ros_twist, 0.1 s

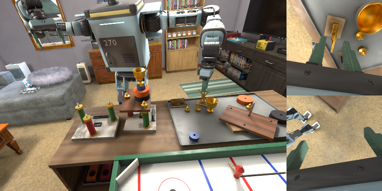R 361 -266 1200, 13 22 -97, 88 -47 1, 110. L 299 564 911, 0 0 -100, 94 -35 0, 32. Base. Camera 1020 423 1301, -82 -25 -52, -23 97 -10

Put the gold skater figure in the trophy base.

right_twist: {linear: {x: 0.000, y: 0.000, z: 0.000}, angular: {x: 0.00, y: 0.00, z: 0.00}}
right_gripper: {position: 0.110}
left_twist: {linear: {x: 0.005, y: 0.005, z: -0.103}, angular: {x: 0.00, y: 0.00, z: 0.00}}
left_gripper: {position: 0.032}
cmd_vel: {linear: {x: 0.000, y: 0.000}, angular: {z: 0.00}}
